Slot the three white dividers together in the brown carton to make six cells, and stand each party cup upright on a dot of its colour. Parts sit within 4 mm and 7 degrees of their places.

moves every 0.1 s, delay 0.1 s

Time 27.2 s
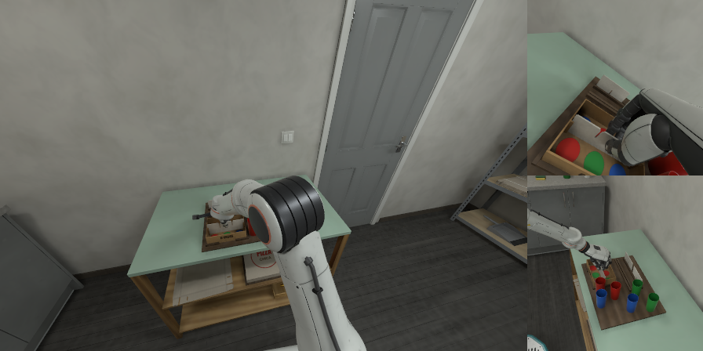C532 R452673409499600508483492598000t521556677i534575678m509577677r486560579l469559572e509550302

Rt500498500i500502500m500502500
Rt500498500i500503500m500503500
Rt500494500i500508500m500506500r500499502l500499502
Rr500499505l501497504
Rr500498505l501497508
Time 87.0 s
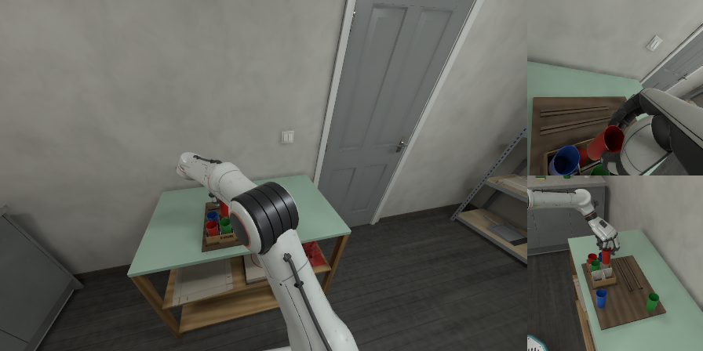C532 R451641417501600500554499584046t522533676i533600678m509600678r485561580l469560573e501556306

R501507499
hold
hold
R501499499
R501500499
R501505499
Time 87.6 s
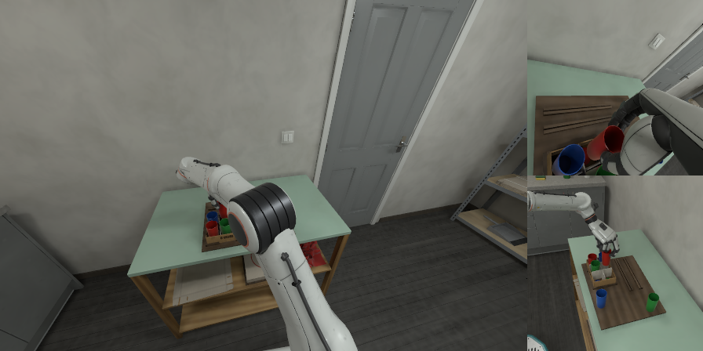C532 R450644417500600500554499584046t522533676i533600678m509600678r485561580l469560573e499557307

R502511499
R502522499500500499500
R501530499
R501534499
R501531499
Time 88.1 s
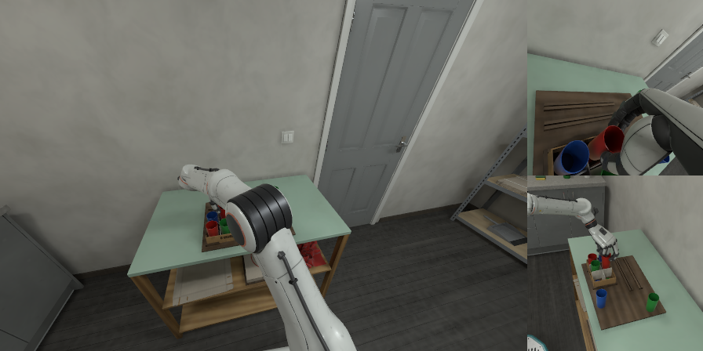C532 R450652417501600500553499585046t522533676i533600678m509600678r485561580l469560573e498559309

R501522499
R501514499t500506499i500497500m500497499
R501504500501500500500t500502500i500499500m500499500
Rt500499500i500501500m500501500
R501499499t500499500
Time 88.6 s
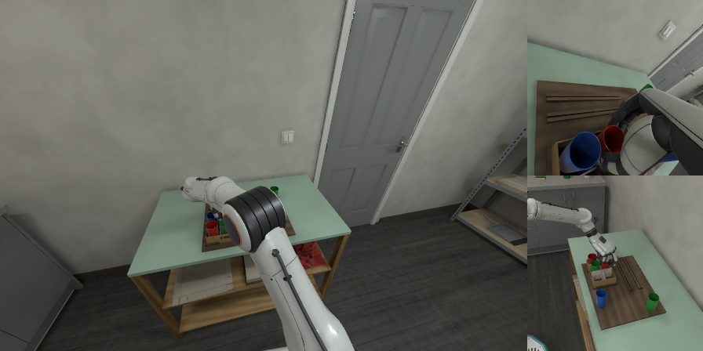C532 R450665417502600500553499584046t522533676i534600678m509600678r485561580l469560573e496562311

Rt500498500i500502500m500502500
Rt500498500i500503500m500503500
Rt500495500i500505500m500506500r500499502l500499502
Rm500504500r500500505l500500504
Rr500499506l500498505
Ri500501500r500499504l502497508
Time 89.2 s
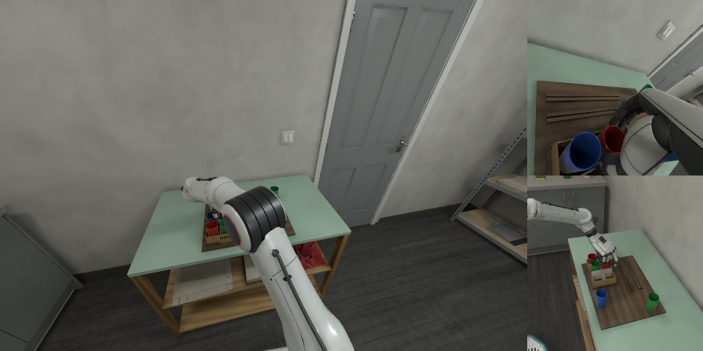C532 R450665417502600501554499584058t521527677i534606678m509607678r485561583l468559575e496562311

R501499499r501496506l502496505
Rr500498506l501499503
Rr500499506l500500503
Rr500500503
Rr500500503
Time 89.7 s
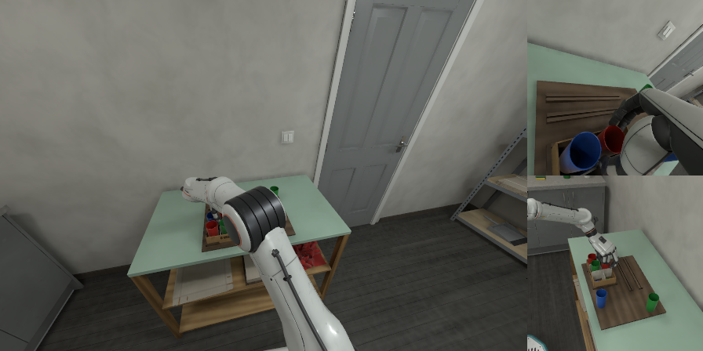C532 R450665417502600501554499584059t521526677i534607678m509607678r486558592l469556583e496562311

R501498499l501499501
R501491499
R502482499
R502471499
R506466499
R520470496500499500500
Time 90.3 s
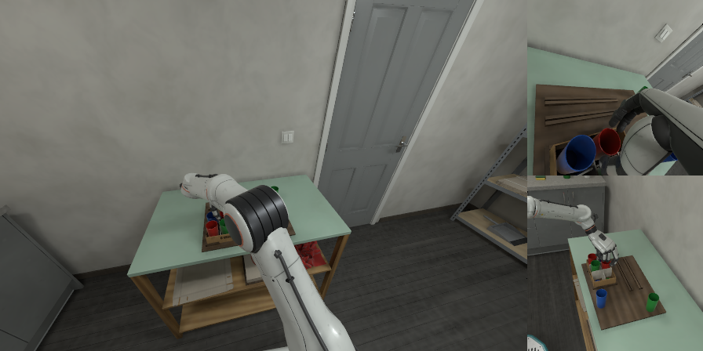C532 R450659417502600501553498584059t521526677i534607678m509607678r486557594l470555585e497560309

R537480493
R549490491499498501500
R554496490499498501500
R555498490500498500500
R554499490500498500500
